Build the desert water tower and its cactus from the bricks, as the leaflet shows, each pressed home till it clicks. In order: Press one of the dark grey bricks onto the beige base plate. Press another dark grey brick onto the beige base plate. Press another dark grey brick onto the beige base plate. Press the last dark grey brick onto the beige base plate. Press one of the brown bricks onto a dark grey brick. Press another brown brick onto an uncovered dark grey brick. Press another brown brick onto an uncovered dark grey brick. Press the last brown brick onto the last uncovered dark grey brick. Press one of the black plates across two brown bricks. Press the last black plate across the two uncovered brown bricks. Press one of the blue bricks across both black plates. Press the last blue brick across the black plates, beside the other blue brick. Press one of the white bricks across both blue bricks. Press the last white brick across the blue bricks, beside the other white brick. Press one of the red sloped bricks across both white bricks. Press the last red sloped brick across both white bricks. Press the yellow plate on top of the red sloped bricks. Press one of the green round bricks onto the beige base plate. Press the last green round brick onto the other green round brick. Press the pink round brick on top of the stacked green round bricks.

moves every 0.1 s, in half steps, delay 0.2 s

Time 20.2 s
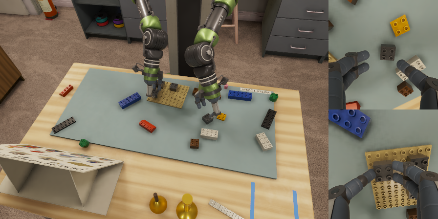C553 R476692418501600505534495594025t500480643i512522646m488522646e459596506 L529686386500600500553500415047t500532645i512469647m488469646e557595472

L502500501
hold
hold
R500502500502498499500 L501510502500502500500
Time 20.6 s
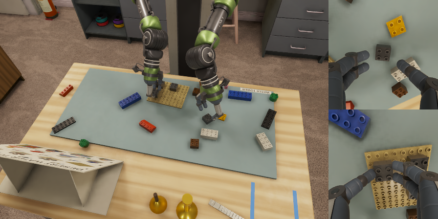C553 R477692419501600505534495594025t500480643i512522646m488522646e459596506 L530687385500600500556500417047t500532645i512469647m488469646e556594470

L499520504500504500500
R501506502 L499536504
R499508502 L499544504t500496500i500504500m500504500
R499508504 L501540502i500505500m500505500
R499504504 L501530502t500496500
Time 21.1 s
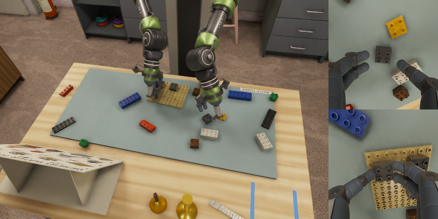C553 R477692418502600506533494594025t500480643i512522646m488522646e460596505 L530691385500600500554500416046t500532645i512469647m488469646e555594468

R501502504 L501516502t500496500i500505500m500505500
R505502503 Lt500496500i500505500m500505500
R504500499 L501502502t500496500i500505500m500505500
R501500498 L501498502t500496500i500505500m500505500
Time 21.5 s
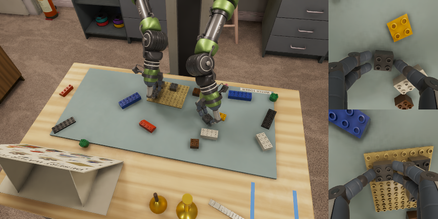C553 R476693419502600506533494594025t500480643i512521646m488521646e460596505 L530695385500600500554500416037t500528645i512473646m488473646e554593465

R498500499t500528488i500473488m500473488 L501490502t500496500i500505500m500505500
R496502499 L501480502t500501500i500501500m500501500
R496506501 L501464502t500488496i500509497m500509497
R499514502 L500450500t500475489i500518493m500518493
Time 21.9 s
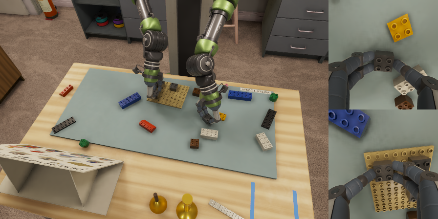C553 R477693419502600506533494594025t500480643i512522646m488522646e460596505 L530695386500600500554500416029t500524645i512478647m488478647e554593465

R499522502 L498450501t500466483i500526489m500526489
R501526502 L500462500t500469484
R501522502t500530485i500475490m500474490 L498476501i500526489m500526489
L500490500
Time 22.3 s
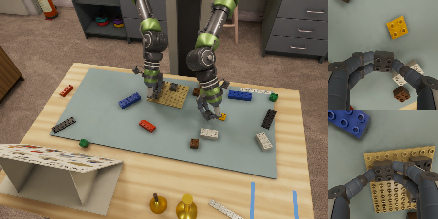C553 R477694418502600506533494594025t500480643i512522646m488522646e460595504 L530688386500600500554500416025t500521644i512479646m488479646e556594470

Li500527489
hold
hold
hold
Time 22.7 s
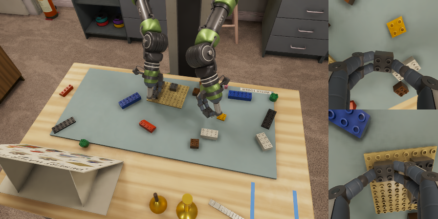C553 R476695418502600506533494594025t500481643i512523646m488523646e460595503 L530686386500600500554500416025t500521643i512479646m488479646e556594470

hold
L501500498
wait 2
L499500498
hold
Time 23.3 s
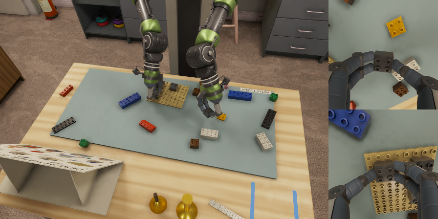C553 R476695418502600506533494594025t500481642i512523646m488523646e460595503 L530686386500600500554500416025t500521643i512479646m488479646e556594470

hold
R501510504t500515494i500486496m500486496
R501502504t500501500i500499500m500499500
R501500504t500499500i500501500m500501500
Rt500498500i500502500m500502500
R501498504t500498500i500502500m500502500 Lt500471486i500527488m500527488
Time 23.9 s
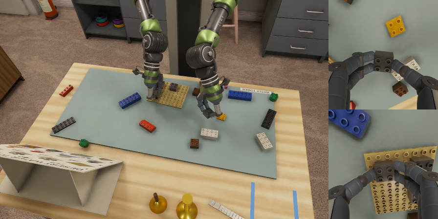C553 R476695418502600506533494594028t500480643i512525646m488525646e460596504 L530686385500600500554500416025t500521643i512479646m488479646e556594470

R499494504 L499498504500502500500
R499482504 L489496512500508500500
R499468504 L475494520500518500500
R492454509 L449490538502534499500
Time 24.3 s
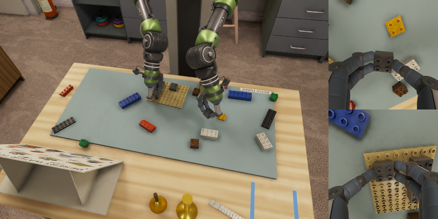C553 R477694418502600506533494594032t500477643i512526646m488526646e460596505 L530686385500600500553500415025t500521644i512479646m488479646e556594471

R480446516498498501500t500496500i500503500m500504500 L424488554502550501500
R455444537496498501500t500493501i500504500 L407488567502562501500
R431448554494500502500t500492502i500504500m500504500 L399490574504568501500
R412456568494500502500t500494502 L396492577504570501500
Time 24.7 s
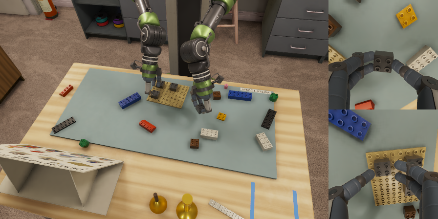C553 R475687420501600506533494594035t500476643i512528646m488528646e459596509 L521685392500600501535501406025t500521644i512479646m488479646e557595474

R409468571494500502500 L394496578504570501500
R415480565494500502500t500498501 L399504574504568501500
R429490555494500502500i500501500 L407514567504562501500
R447498541t500499500 L432530552502548501500
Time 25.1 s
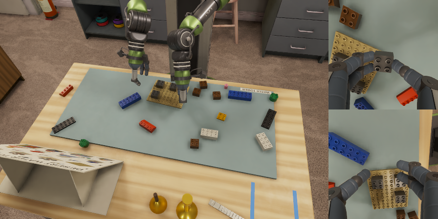C553 R459680432501600502533498595045t500469645i512531646m488531646e456595528 L501683406502600503491503400025t500521644i512479646m488479646e558596480

R466502527t500499500 L454540535502532501500
R482502516499500502500 L477540520
L490532507501508502500
L499520504
